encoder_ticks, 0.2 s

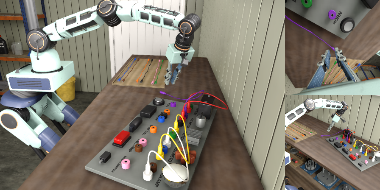R joints 0 66 -39 42 50 100 38, 640 -51 99, -19 37 -91, -89 -45 1, 19. Torso joints 266. Base. Camera 600 -1015 446, -8 91 -40, 100 9 0
2050,2796,1605,2524,2621,3186,2482,19,266,0,0,2048

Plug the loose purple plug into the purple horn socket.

2061,2821,1634,2537,2643,3177,2480,19,266,0,0,2048
